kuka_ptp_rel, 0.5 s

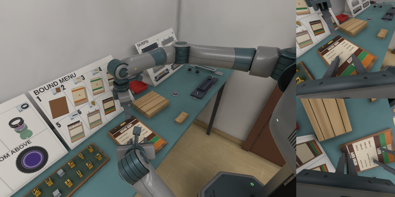R joints 87 23 -83 74 -94 95 -156, 718 -142 903, -1 0 -100, -44 90 0, 8. L joints 36 7 -17 104 -122 96 -33, 637 -15 879, 19 -75 -64, -97 -24 0, 50. Torso joints 640. Base. Camera 489 380 1454, 17 -76 -63, -98 -18 -5

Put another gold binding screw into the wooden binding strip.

R: PTP_REL {A1 -0.18, A2 0.07, A3 0.02, A4 -0.02, A5 -0.07, A6 -0.21, A7 -0.31}
R: GRIP(6.3)
